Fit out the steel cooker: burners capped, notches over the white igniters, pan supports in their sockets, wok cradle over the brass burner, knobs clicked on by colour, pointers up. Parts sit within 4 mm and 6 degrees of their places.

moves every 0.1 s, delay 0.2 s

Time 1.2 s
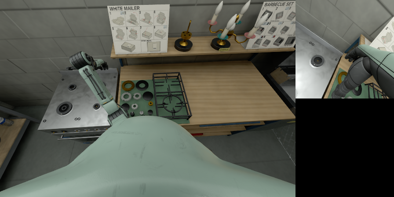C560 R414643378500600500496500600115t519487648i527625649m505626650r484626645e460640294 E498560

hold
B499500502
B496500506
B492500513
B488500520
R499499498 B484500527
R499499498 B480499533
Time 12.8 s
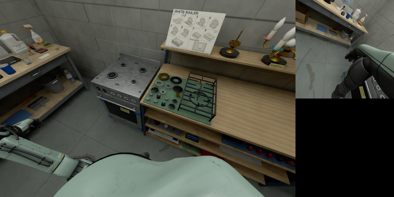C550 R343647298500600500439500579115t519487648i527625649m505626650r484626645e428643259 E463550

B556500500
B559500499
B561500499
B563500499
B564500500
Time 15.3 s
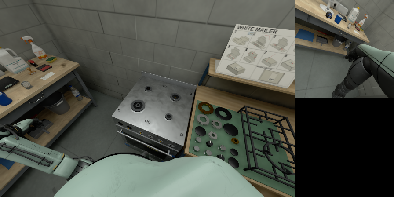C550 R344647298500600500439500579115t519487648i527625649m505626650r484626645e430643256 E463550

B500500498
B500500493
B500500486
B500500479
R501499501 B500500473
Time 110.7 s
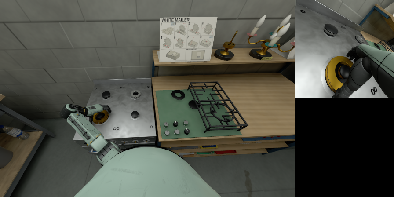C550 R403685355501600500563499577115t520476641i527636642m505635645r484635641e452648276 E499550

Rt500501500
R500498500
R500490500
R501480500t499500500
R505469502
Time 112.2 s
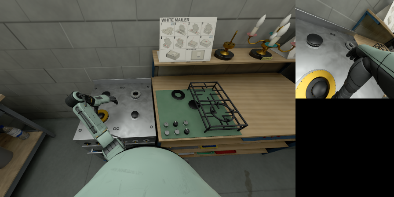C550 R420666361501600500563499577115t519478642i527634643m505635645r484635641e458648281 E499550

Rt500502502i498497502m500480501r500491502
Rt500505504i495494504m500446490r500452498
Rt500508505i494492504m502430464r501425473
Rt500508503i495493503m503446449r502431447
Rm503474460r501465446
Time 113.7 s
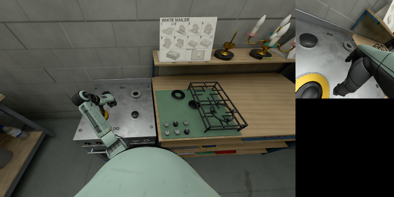C550 R432666365501600500563499578062t520501649i519611652m508553589r487548580e466652281 E499550

R553502516500499500500t500510491i500497499
R553503517t502511483i500493499
R553503517t502509483i500490495
R553503516t501504490i500490489
R553503516t500502496i501491485
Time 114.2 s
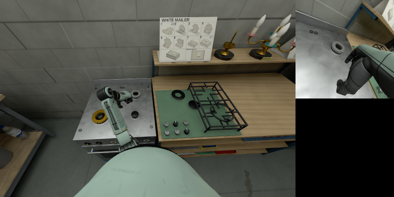C550 R461668375500600500562500578039t521520636i520603650m508553589r487548580e479656283 E499550

R553503517501499499500t500501499i501495490
R552503517i501496492
R552503516i500499501r500500499
R553504516t501506499i501494501m500500497r500500497
R553504516t500500501i500500499m500499500r500500499
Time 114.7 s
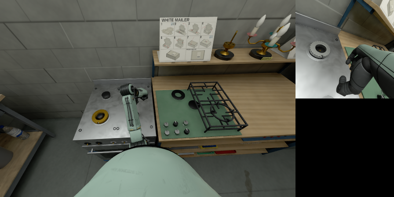C550 R490669384501600500562499579029t522523629i521590632m508553589r487548580e491656285 E499550

R553504516t500503501i501495496m500500499r500500499
R552504516t500497500i500503498m500500502r500500502
R552505516501499500500t500500499i500502500
R552505517t500498499i500502499
R552505517
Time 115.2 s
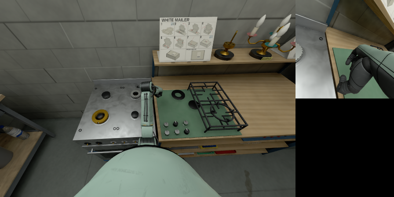C550 R519672393501600500561500579026t522525629i522588632m508552589r487548579e503654290 E499550

R552506517501500499500
R552506517
R552507516
R547508514501499499500
R540509513
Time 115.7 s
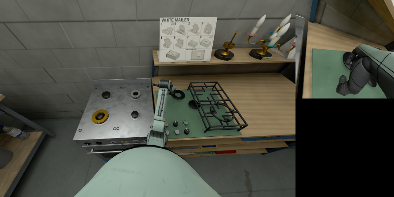C550 R548675402501600500561499580028t522524628i522589630m508552590r487548580e516648298 E499550

R531512511
R522516508
R512514504
R504506502
hold
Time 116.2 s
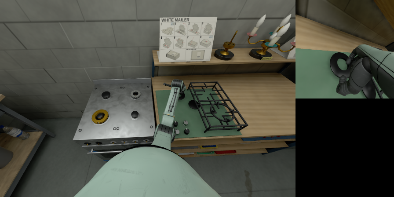C550 R567682408501600501560499580028t522524628i522589630m508552590r487548580e523643301 E499550

hold
hold
hold
R500510500
R501519501
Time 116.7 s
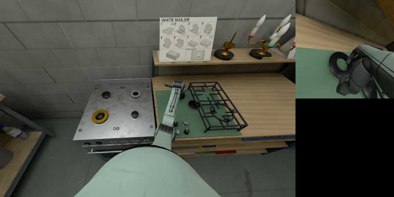C550 R567683408501600501560498580028t522524628i522589630m508552590r487548580e523643301 E499550

R501524500
R500522500
R500518500
R500512500
R500506500
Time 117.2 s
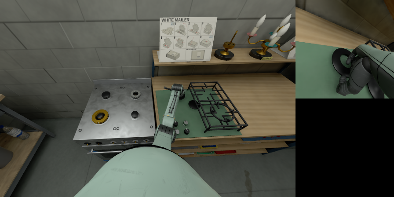C550 R567694408501600501560498580028t522524628i522589630m508552590r487548580e522644300 E499550

R499505499
Rt500499501
Rt500501501i500499501
Rt500504501i500496501
hold
Rt501505500i501495500
Ri501495500
Ri501495500
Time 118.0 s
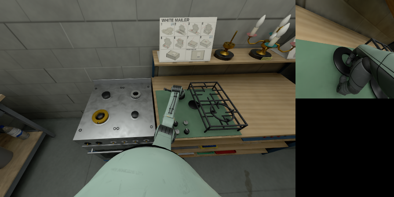C550 R568694409502600502560498580023t522527629i523585630m508552590r487548580e523644301 E499550

Rt500504500i500495500
Ri500495500
hold
Rt500504500i500496500
Ri500496500
Ri500496500
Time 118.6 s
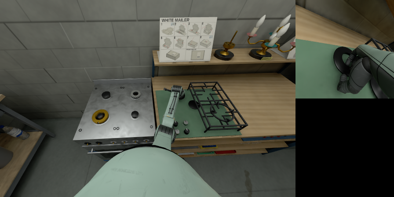C550 R567694409501600502560498580017t522530628i523579630m508552590r487548580e523644301 E499550

Rt501500500i500500501
Rt501509497i501492497m500500498r500500498
Rt502518493i503484492m500499496r500500496
Rt503524490i505478488
R500503499m500500496r500500496
R499496500t502523491i500477488m500500496r500500497
R498489501m500500496r500500497
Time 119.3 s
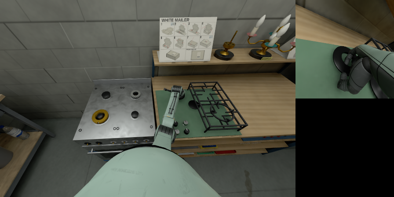C550 R568694409502600502560497580011t521534627i538576629m508552585r487548576e522644300 E499550

R499482501t509520493i494478488m500500496r500501497
R501478500
R500477500t503521491i505476486m500500496r500501497
R500479499i504475485r500501497
R500487500
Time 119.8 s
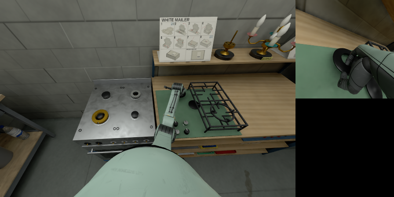C550 R567686408501600501560499580011t523535627i525579632m508552579r487550571e523643301 E499550

R500494501t503520492m500501498r500501498
hold
R500498500
R498498499501500500500
R489495495
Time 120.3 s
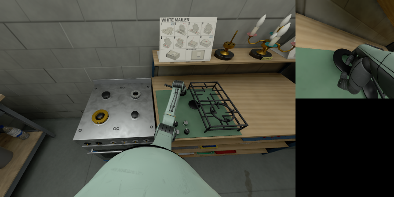C550 R567683408501600501560499580012t523535627i523579631m508553576r487551568e523643302 E499550

R478492491
R466490487
R457489484
R452490482
R450492482
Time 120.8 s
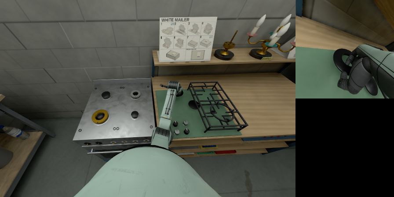C550 R553679403501600502560498580012t524535627i523579631m508553576r487551568e516649296 E499550

R450495482500499500500
R450497482t502520493i505475484m500501500r500501499
R450497481
R450497481500499500500
R450497481
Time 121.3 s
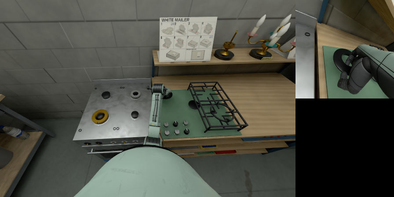C550 R526677393501600502559498581012t524535627i524579631m508554576r487552567e504656286 E499550

R450498481
R450498482
R450498482499499500500
R449498482
R449498481500499500500
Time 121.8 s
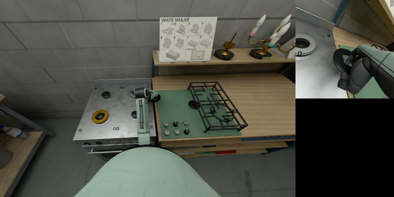C550 R496676382501600502558498581012t523535627i524579631m508554576r487552567e495659279 E499550

R450498481
R451498481
R450499482500499501500t501520493i505475483
R450500482501499502500
R451500481501499503500
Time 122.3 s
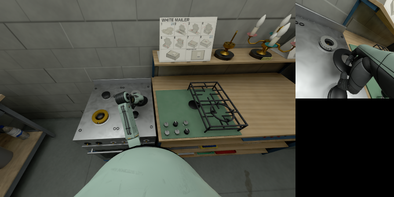C550 R472676372501600502557498582012t523535627i523579631m508554576r487552567e486660274 E499550

R451500481501499503500
R451500481501499503500
R451500482501499503500
R451500482501499503500
R451500482501499503500
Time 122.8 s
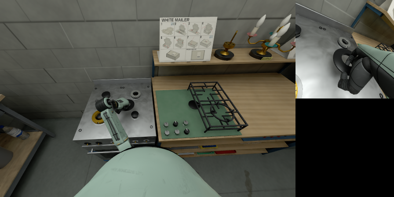C550 R444677362496600504556499583012t522535627i523578631m508554576r487552567e477660270 E499550

R451501481501499503500
R452501481501500503500
R452500481501500504500
R453500482501499504500
R458501484501499503500
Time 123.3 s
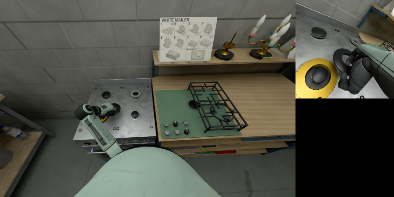C550 R417678352490599506556501583012t522535627i523578631m508554576r487552567e467658269 E499550

R464501486501499503500
R471502489
R478502492
R488501495t502519494i506475482
hold
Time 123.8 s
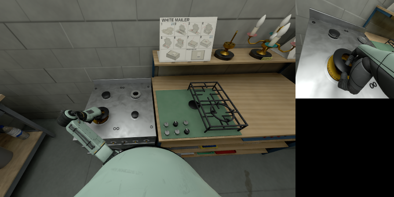C550 R398679345486599506555502584012t522535627i523578631m508554576r487552567e459654268 E499550

hold
hold
hold
hold
R500502500499500502500
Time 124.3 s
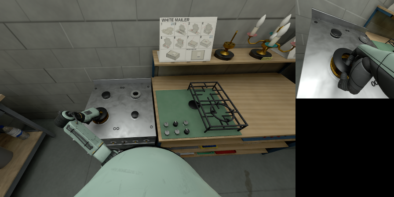C550 R397680344486599506555503584013t522534628i523578630m508554576r487552567e458654268 E499550

R501504499497499504500
R502505499496499503500
R501505499498500502500
R501505500499500501500
R501504501
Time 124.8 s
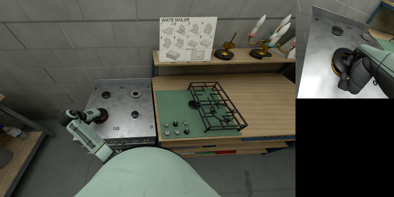C550 R397683344481598501554510584013t522534628i523578630m508554576r487552567e460655268 E499550

R502502503
R503500504
hold
hold
hold
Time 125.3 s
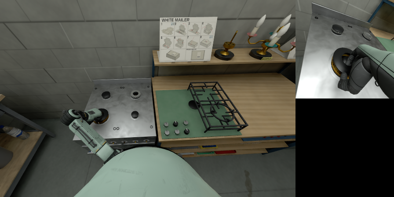C550 R398684345481598500554510584013t522534628i523578630m508554576r487552567e461655269 E499550

Rt501511497i503486493
R501500500t500499500i500499500
Ri500501500
hold
Rt500500499i500500499
R500500500t500499499i500501499
Rt500495500i499505500m500500501r500500501
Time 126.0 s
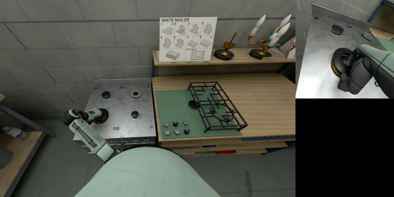C550 R398684345481598501554510584016t522532629i523579630m508554576r487552567e461655269 E499550

Rt500491500i499509500m500499506r500498506
Rt500493500i499508500m500500507
Rt500497500i499506500m500500507r500499506
Ri499504500m500500507r500499506
Ri500503501m500499506r500499506
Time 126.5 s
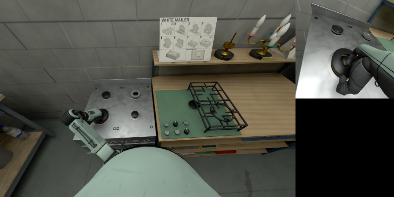C550 R398684345481598501554510584028t522523628i522588630m508553582r487550572e461655269 E499550

R500495500r500499504
R500486500i500501501
R503474500i500499500m500500501r500500501
R507465501i500498500
R517465503
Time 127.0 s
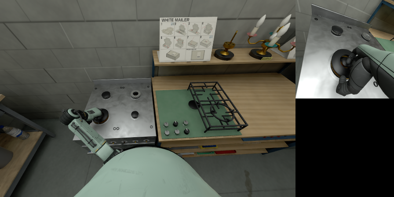C550 R398679345481598501553510584029t522524629i522591631m508552589r487549579e459654269 E499550

R531474505
R536484506
R532490505
R521494503
R509498501
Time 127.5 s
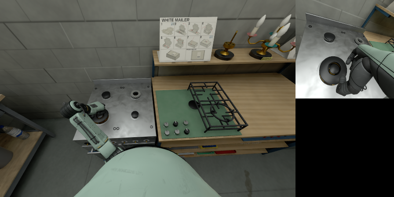C550 R411665347481598501553510584028t522524629i522589631m508552590r487549580e463655272 E499550

hold
hold
hold
Rt500498504i499504506
Rt500489515i497515516
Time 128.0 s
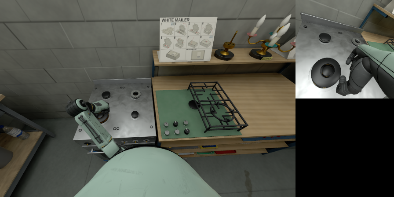C550 R415664348481598501554510584028t522524629i522589631m508552590r487549580e465656272 E499550

Rt502476519i498527517
Rt500469513i499528509
Rt499476504
Rt497488499i501507499
Rt497496499
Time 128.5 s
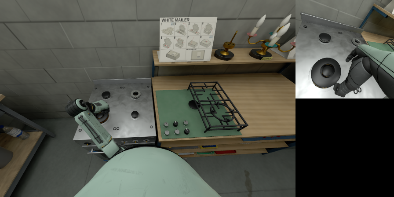C550 R415664348481598501554510584074t523494649i519622649m508552590r487549580e465656272 E499550

Ri500501500
hold
R504500501t500502501i500496502
R515500504500499500500i500498501
R528499507500497500500t500514504i500486504m500500498r500500498
R540498509500496501500t500502501i500499501m500501500r500499500
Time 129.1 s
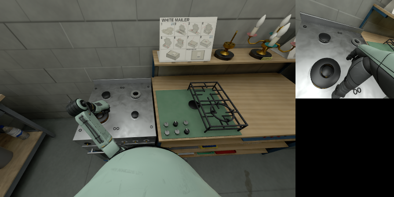C550 R418664349481598501553510584080t520488648i520622649m508552590r487549580e466656272 E499550

R548498510500496500500m500500501r500500501
R552498511500496500500t500496499m500500501r500500501
R553499512500496500500
R553499512500496499500
R553499512500496499500
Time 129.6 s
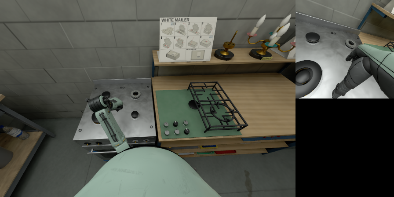C550 R443663354480598499546510588076t520491649i520619650m508553590r487548580e480660271 E499550

R553499512500496500500
R553499512500495500500
R553499512500495499500
R553499512500496499500
R553499512501496500500
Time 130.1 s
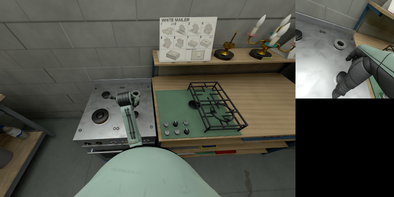C550 R476663362481598496537511592076t520491649i520619650m508553590r487548580e492662272 E499550

R553499512501496500500
R553499511500496499500
R552499511500496497500
R550499512500496492500
R548499512499496486500
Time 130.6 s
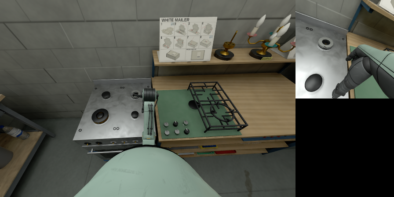C550 R502662367482598495530510595076t520491649i520619650m508553590r487548580e503661276 E499550

R546500511498495483500
R545500511499495482500
R545500511499496481500
R545501511499496481500
R545502511499496481500
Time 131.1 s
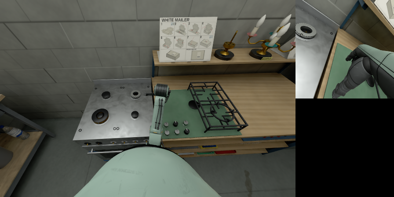C550 R532662374515599492523504597076t520491649i520619650m508553590r487548580e508658282 E499550

R545502511499495481500
R545502511499495481500
R546502511499495481500
R545503511499495481500
R545503511499496482500
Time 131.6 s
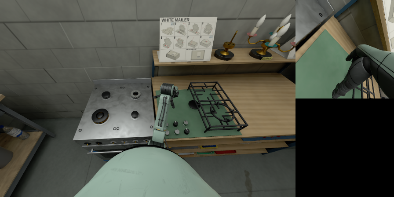C550 R556663380545589492515501599076t520491649i520620650m508553590r487548580e512656284 E499550

R545504511499496482500
R545504510499495481500
R543504510499494481500
R538506509499495483500
R529511507500497487500
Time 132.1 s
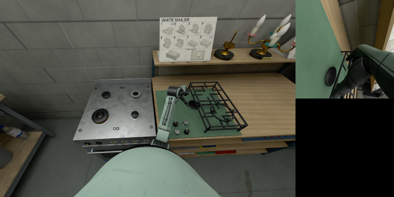C550 R582664386572569495507501600076t520491649i520620650m508553590r487548580e516656284 E499550

R518517505501498492500
R509526503501498496500
R503532502
R500532501
R499525500
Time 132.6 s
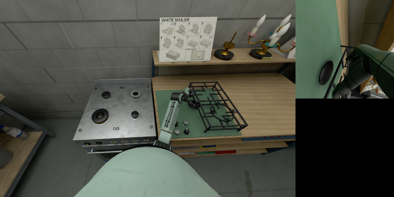C550 R593675388581559497503500600076t520491649i520620650m508553590r487548580e517657282 E499550

R499513500
R499503500500500500500
hold
hold
R500500500
hold
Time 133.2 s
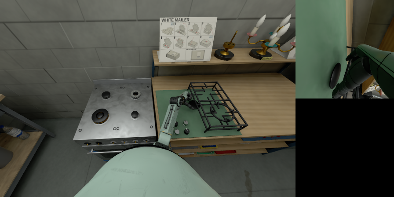C550 R593682388581559497503500600076t520491649i520620650m508553590r487548580e517657281 E499550

R505502500
R511505501
R514508501
R514510501
R512511500
R510510499500499500500
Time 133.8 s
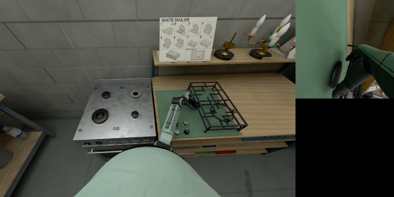C550 R598685389581559497503500600076t520491649i520620650m508553590r487548580e519656282 E499550

R507508499
R505507500
R503505500
R501502500
hold
